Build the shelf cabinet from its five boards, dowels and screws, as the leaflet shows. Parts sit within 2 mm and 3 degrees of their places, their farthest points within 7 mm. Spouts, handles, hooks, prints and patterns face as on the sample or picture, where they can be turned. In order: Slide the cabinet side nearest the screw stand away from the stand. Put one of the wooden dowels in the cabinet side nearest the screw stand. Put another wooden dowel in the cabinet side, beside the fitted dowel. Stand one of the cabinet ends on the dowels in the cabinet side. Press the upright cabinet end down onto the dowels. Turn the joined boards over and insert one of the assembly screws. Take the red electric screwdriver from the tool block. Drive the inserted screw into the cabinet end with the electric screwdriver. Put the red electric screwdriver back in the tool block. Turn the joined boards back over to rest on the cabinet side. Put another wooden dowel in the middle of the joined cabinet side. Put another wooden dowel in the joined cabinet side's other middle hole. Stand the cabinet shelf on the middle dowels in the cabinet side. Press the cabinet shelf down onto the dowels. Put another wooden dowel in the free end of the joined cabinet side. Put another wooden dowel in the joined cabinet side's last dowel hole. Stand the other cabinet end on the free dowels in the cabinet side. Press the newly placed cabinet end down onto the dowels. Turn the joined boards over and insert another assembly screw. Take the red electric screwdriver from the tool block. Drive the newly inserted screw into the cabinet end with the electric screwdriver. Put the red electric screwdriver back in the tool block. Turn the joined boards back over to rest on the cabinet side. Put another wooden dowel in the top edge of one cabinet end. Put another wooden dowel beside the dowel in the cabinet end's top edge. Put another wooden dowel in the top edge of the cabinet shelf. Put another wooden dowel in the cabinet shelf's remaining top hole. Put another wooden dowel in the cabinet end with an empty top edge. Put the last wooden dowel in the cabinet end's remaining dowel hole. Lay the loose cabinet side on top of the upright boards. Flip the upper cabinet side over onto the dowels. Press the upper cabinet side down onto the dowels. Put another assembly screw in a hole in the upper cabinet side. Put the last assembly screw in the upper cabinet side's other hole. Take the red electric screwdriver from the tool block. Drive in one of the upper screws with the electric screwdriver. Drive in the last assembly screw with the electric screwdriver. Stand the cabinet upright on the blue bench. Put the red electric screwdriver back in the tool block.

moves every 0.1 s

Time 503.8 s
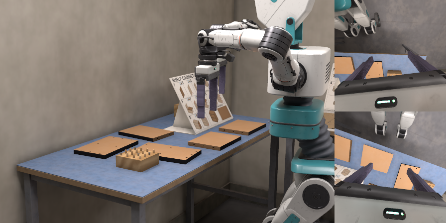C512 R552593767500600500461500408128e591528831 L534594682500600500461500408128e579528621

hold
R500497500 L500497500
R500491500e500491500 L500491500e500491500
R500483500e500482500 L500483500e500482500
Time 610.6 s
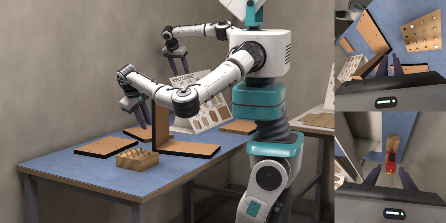C512 R520592926529586541417500556066e570530868 L478618732523585547430548446018e513576647

L496514490493526517500
L496514491492526516500
L496514490491526515500
L497513490491527513500
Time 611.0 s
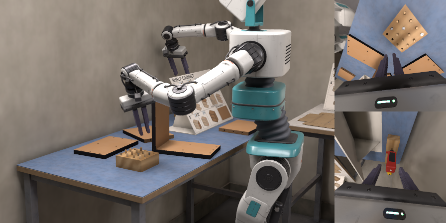C512 R520592926529586541417500556066e570530868 L476625728515595528405522476018e510575651

L497513491491528512500
L496513491490528511500
L496512491490527510500
L496511491490525509500
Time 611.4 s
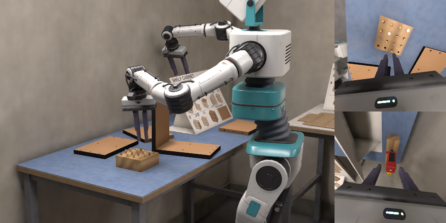C512 R520592926529586541417500556066e570530868 L475630724507599509402505516018e508575654

L496508493493519507500
L498505496495512504500
L499503498498505502500
L500501500
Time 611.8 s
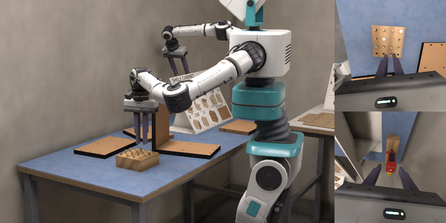C512 R520592926529586541417500556066e570530868 L473633722500600500407500536018e507575655

L500500500500500500500
hold
L500501500
L499506501
L498512501
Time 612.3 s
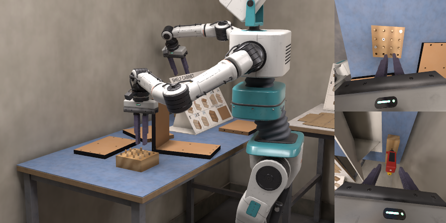C512 R520592926529586541417500556066e570530868 L473634722500600500407500536018e507575656

L499513500
L500512500500500500482
L500507500
hold
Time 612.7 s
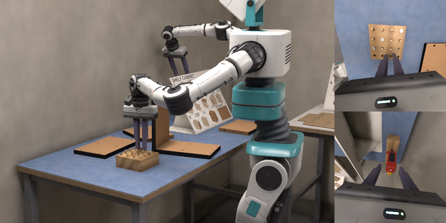C512 R520592926529586541417500556066e570530868 L473639722500600500407500536012e508577656

hold
L500498500
L500490500
L501481500
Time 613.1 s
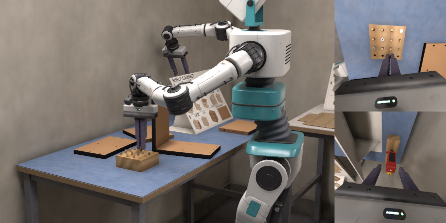C512 R520592926529586541417500556066e570530868 L473637722500600500407500536006e508576656

L507480501
L516485502
L531493504
L544500506
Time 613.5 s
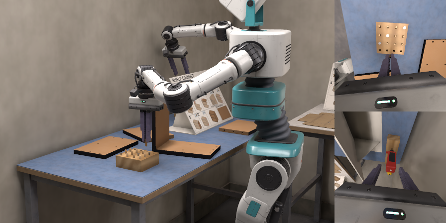C512 R520592926529586541417500556066e570530868 L481630723500600500407500536006e508575654

L553503511
L556504517e501509506
L552504528e493510520
L545504538e484506536
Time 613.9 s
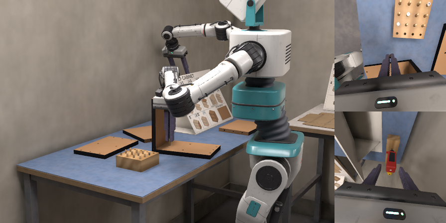C512 R520592926529586541417500556066e569530868 L504632731499600500407499536006e508579657

L535505548e478500549
L527505554e478495557
L523505556e485499560
L521505554e495506559
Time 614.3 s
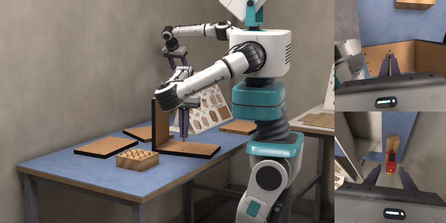C512 R520593926529586542417500556066e570530868 L517634753500600499407500536006e500579682

L518505547e501507549
L515506537
L509510522
L504514510
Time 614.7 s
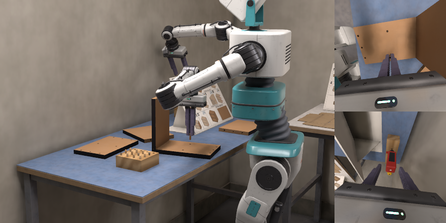C512 R520592927529586541417500556066e570530868 L524637770500600499407500536006e501581700

L501510503
hold
hold
hold
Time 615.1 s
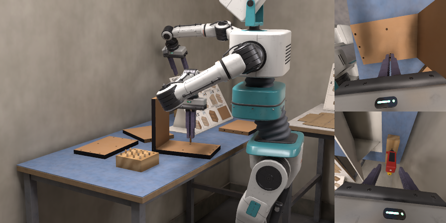C512 R520592926529586541417500556066e570530868 L524640771500600500407500536006e502583700

L499503500
L499507499
L499509499
L499510500
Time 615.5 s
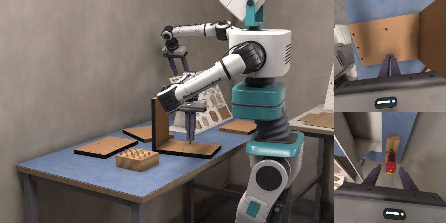C512 R520592926529586541417500556066e570530868 L524643770500600500407500536006e502584699

L500511500
L500512499
L500513499
L500513499
